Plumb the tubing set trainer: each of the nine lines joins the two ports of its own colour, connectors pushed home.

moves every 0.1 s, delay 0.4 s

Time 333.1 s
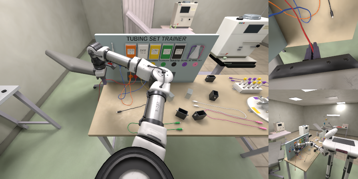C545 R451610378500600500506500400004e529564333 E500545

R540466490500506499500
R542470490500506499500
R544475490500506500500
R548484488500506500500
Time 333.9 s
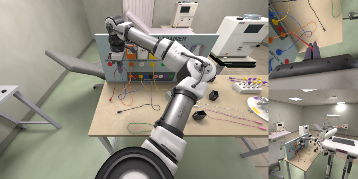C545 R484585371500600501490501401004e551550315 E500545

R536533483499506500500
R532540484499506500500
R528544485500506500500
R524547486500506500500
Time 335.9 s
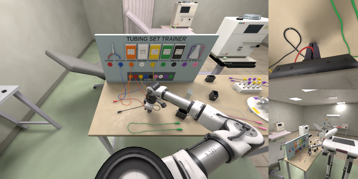C545 R525659350500600500459500409004e582586281 E500545

hold
hold
hold
R499502498
hold
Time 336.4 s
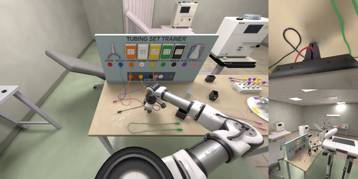C545 R525659351500600500459501409004e582586281 E500545

hold
R499501498499500500500
R499497498
R499490498
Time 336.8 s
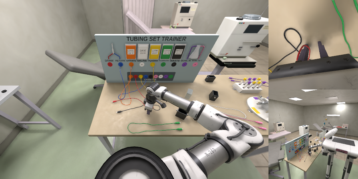C545 R525659351501600501459501409032e582586281 E500545

R500478500
R500468500
R500463500
R500464500
R500473500
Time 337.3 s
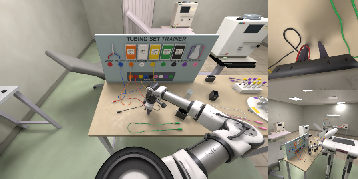C545 R525657350501600500459500409033e582585281 E500545

R500483500
R500492500
R500497500
hold
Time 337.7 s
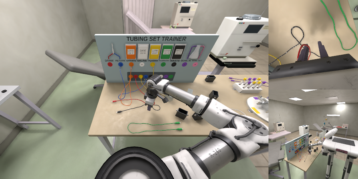C545 R525644350501600500459500409033e583578281 E500545

hold
R491500504500500500513
R481500508
R471499512
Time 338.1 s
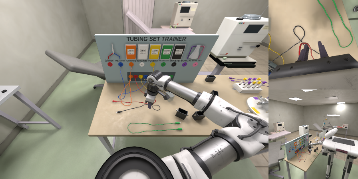C545 R525639350500600500459500409033e583576281 E500545

R466498513
R463495513
R463491511e483501530
R466488508e485499525
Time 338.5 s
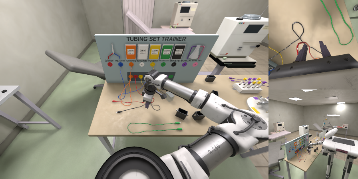C545 R519639353501600500459500409046e580576287 E500545

R471486504e486492520
R479487502e489481513
R486490500e492478507
R493494500e495482503
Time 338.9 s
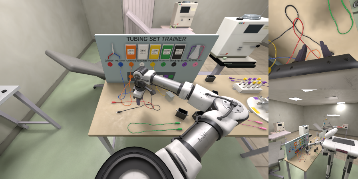C545 R504636357500600500459500409046e573575299 E500545

hold
hold
R500501500
hold
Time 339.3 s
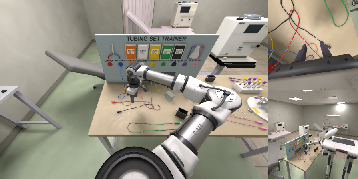C545 R498631358501600500459500409046e570569303 E500545

R497497500500496501487
R491491501500489503500
R485486501500481504500
R482484501501474505500
R482483501501469506500
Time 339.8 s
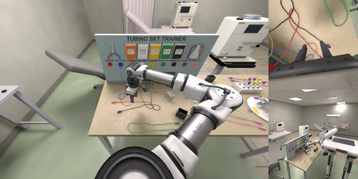C545 R497631358500600500461500408046e569567303 E500545

R482482502502467507500
R482482502503467507500
R481483501504467507500
R481483501504467507500
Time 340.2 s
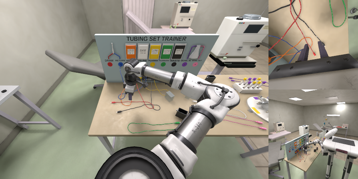C545 R491625358493600500493499400033e568568305 E500545

R481482501505467507500
R482483501505469507500e496512507
R484485501505473507500
R486487501505478505500
